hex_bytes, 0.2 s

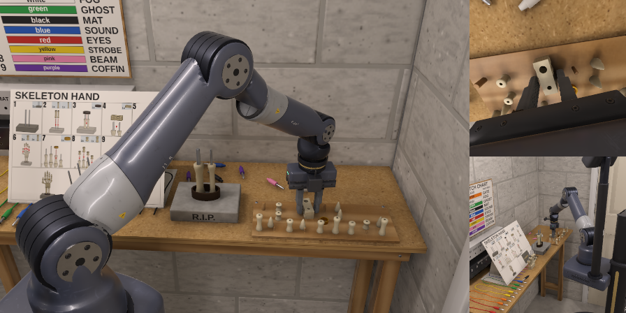R 177 647 863, 0 100 1, 100 0 8, 32. Base. Camera 674, 0 50 87, 100 1 0

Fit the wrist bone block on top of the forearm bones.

7FF7F9825800800800B52800800800
